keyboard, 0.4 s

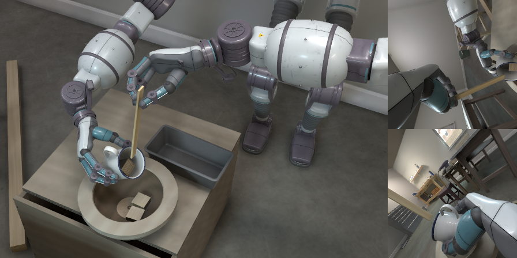R -145 986 828, 88 26 -40, -43 7 -90, 74, tips 22 10 153, 30 106 155, 6 104 155. L -83 730 806, -53 34 -77, 83 4 -56, 0, tips 23 -47 153, 30 -68 155, 6 -66 153. Camera 1483, 4 71 70, 100 -5 0

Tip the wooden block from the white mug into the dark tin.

R> d9 r8 w11 i1 j2 x15 L> d70 f3 s48 i3 q1 j6 thumb -2 0 0 index 0 1 0 middle 0 -1 1
